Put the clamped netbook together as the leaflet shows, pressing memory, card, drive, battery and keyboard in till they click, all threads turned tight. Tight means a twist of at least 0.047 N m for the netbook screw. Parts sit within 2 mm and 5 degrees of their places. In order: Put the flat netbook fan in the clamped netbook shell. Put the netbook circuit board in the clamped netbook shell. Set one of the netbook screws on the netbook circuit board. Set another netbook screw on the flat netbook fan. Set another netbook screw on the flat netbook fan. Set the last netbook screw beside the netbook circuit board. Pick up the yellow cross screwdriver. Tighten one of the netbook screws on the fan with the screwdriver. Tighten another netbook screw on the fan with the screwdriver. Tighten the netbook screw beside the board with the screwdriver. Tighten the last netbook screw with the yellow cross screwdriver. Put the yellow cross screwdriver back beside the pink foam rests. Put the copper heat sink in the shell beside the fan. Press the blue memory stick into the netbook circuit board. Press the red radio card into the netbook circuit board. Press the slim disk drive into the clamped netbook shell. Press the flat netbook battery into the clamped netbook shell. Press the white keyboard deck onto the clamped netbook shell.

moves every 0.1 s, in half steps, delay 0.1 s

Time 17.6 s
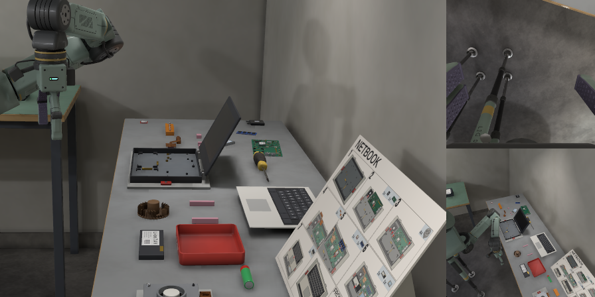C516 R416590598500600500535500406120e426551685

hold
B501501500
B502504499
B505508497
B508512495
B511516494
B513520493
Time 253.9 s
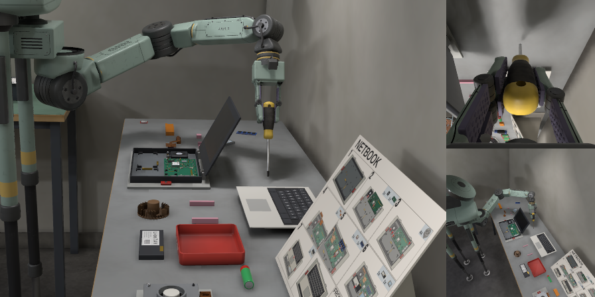C516 R537602701503591458600500509031e456561769

hold
R500498500
hold
R500500503500500500505
R496508515504500499500
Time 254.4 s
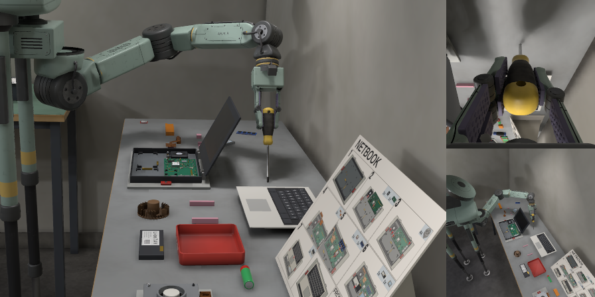C516 R537605701503591458600500509031e456563770

R494518529510498500500e487486507
R495528538516498501500
R498534541517500503500
R495538541518502502500
R495540538518502502500
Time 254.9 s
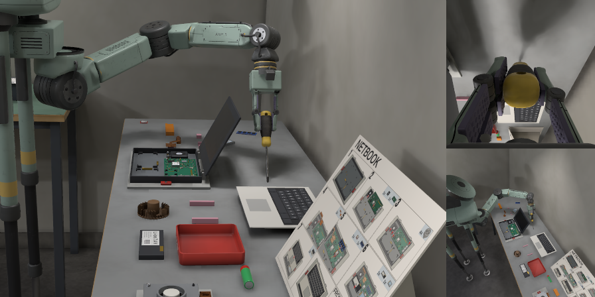C516 R536610709504594466599500510031e454561772

R496544535520500503500
R497548534520500503500
R499550530520500503500
R500550527518500502500e505496494
R501548522518500502500
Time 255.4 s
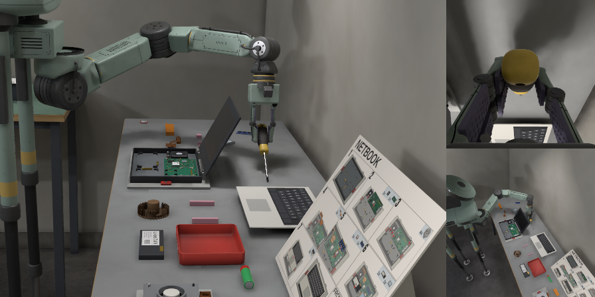C516 R535621718501598481600501509031e454562772

R497544517517500500500
R497542512516500501500
R499538508514500502500
R499532506511500502500
R498526504510502500500
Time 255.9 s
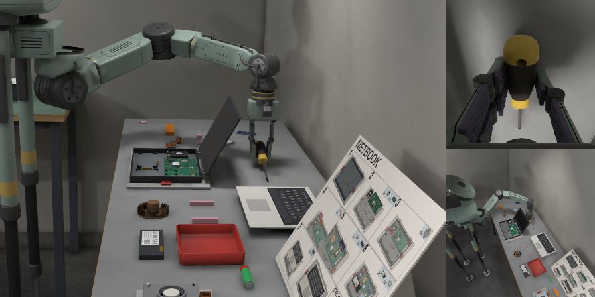C516 R534633722500600495599500510031e456562770

R498518504
R498512501506502501500
hold
hold
hold
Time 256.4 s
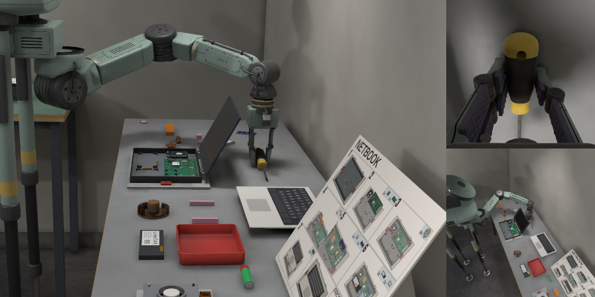C516 R534637723500600499600500510031e457563770

R500502500503500500515
hold
hold
hold
hold
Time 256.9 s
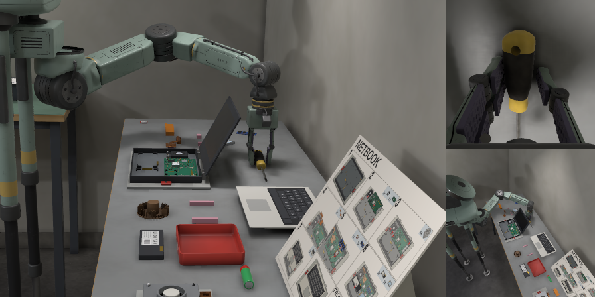C516 R534637723500600500600500510042e457563769

hold
hold
hold
R500470500
R502440506500504500500e492492503
R504432526500518500500e488498511
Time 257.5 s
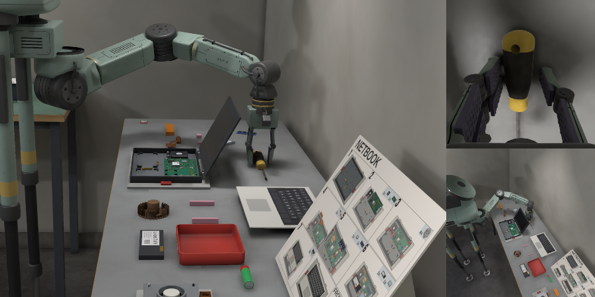C516 R534635723500600500600500510046e457562769

R507448551498538501500e484500516
R512470578498560501500e481504521
R514490596500572500500
R514500606500580500500
R510502603500582500500
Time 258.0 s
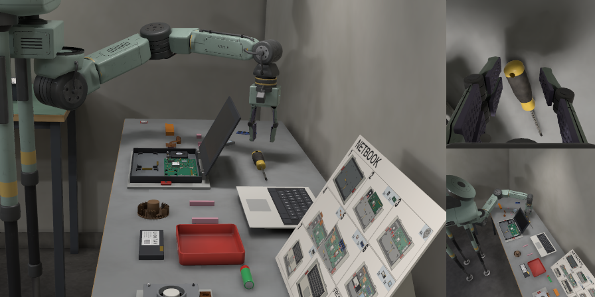C516 R536624739500600500595500470046e453563774

R498500593502584499500e477516526
R482500577502582499500e467506529
R459500556502582499500e457504536
R440502540500582500500e440504543
R422500522500582500500e429502546
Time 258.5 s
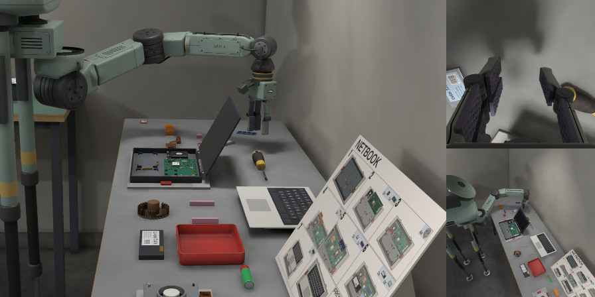C516 R533624761500600500549500413046e445568782

R406500506500582500500e418502547
R394500497501582502500e414506545
R392498494501582502500e409500538
R394500493500580503500e411492530
R389500493500582503500e404498527
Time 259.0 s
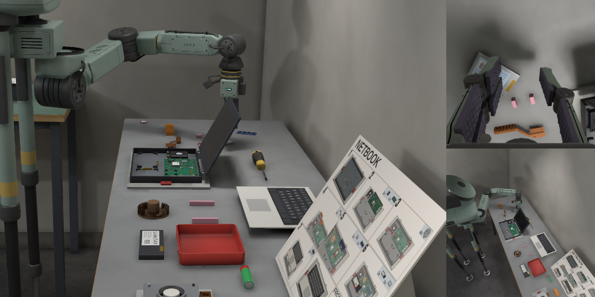C516 R509624763501600500476501403046e423569794

R388500492498582501500e404514524
R394500493500580503500e406520520
R397500493500578503500e413522513
R405502494500572503500e420524508
R423508496500562503500e433528506
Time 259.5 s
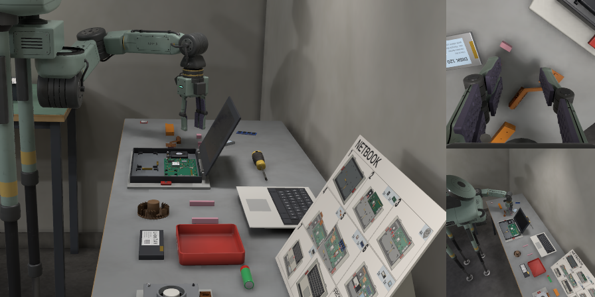C516 R480624761501600500417501445046e398571799

R443514496500554503500e449528505
R466524497500544503500e472526503
R483530497500534503500
R494522499498520501500
hold
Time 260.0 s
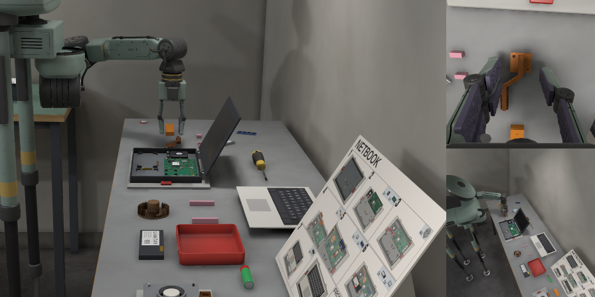C516 R466629760500600500401500488046e386579800

R500500500
hold
R500502500500500500496
R501516502500498500500
R501532502
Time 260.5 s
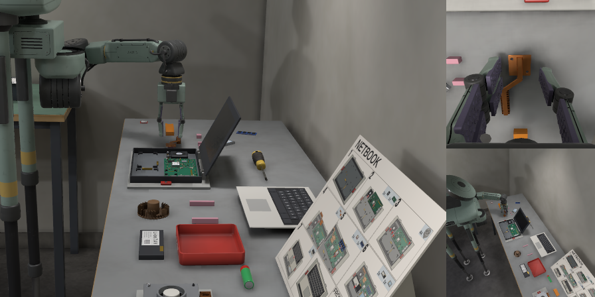C516 R466630761500600500400500492043e386580800

R502538499
R500534500
R500520500
hold
hold
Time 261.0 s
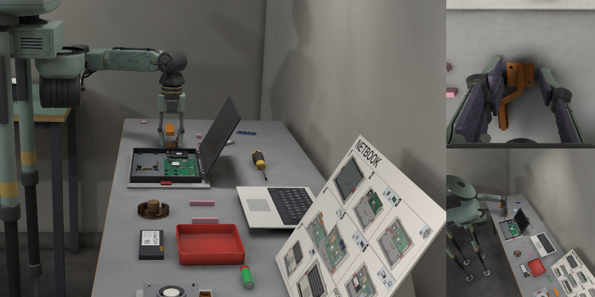C516 R466638761500600499400500491042e386584801

hold
R500500500500500500485
hold
hold
hold
hold
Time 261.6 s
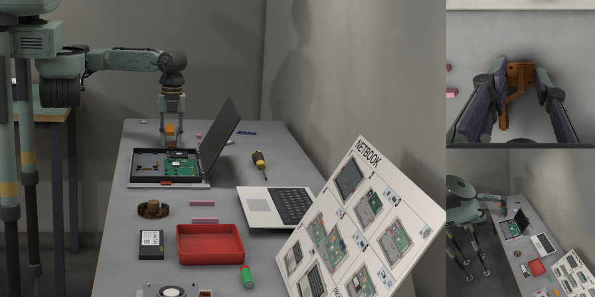C516 R466638761500600499400500491032e386585801

hold
R500500500500500500494
hold
hold
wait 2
R500472500e503480498
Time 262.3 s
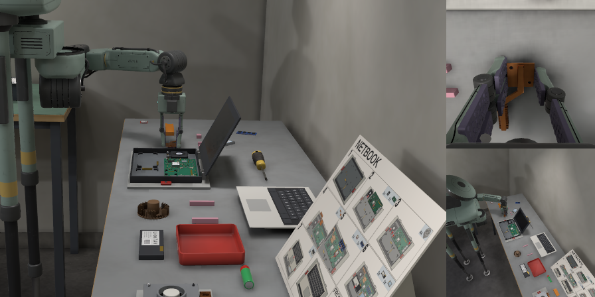C516 R466638761500600499400500491032e386585801

R500442497e505462497
R505428479
R511434457
R520458429501500502500
R526482405e586464493
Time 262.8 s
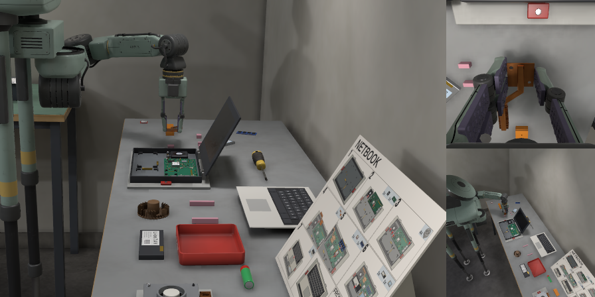C516 R468623754500600500400500490032e389577800

R530498387500500500500e597464487
R531502379e610470478
R531502382e612474471
R530502390e606478466
R525508408e587484467
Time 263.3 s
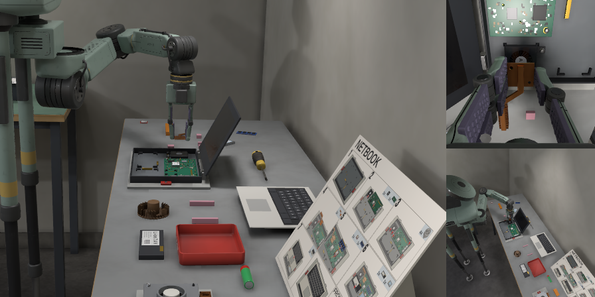C516 R476622724500600501400500491032e417567795

R519518430e568492468
R511532457
R505540479
R501528494
R502510499
